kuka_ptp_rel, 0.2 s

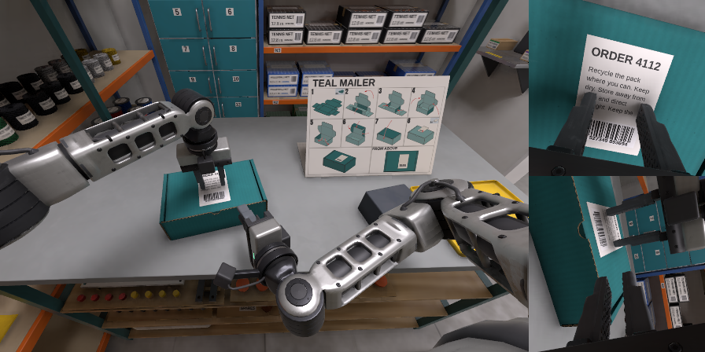R joints 51 33 -107 131 144 92 -172, 383 -47 124, 95 21 -23, 24 0 97, 13. L joints 76 8 -80 68 71 -90 58, 519 11 100, 5 0 -100, 0 -100 0, 40. Torso joints 474. Base. Head -15 45. Camera 118 -21 500, 68 -18 -71, -26 -97 0

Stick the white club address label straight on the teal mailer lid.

R: PTP_REL {A1 -0.01, A2 0.17, A3 -0.16, A4 0.17, A5 -0.25, A6 -0.13, A7 0.08}
L: PTP_REL {A1 0.18, A2 0.55, A3 0.28, A4 1.83, A5 0.07, A6 -0.74, A7 1.12}
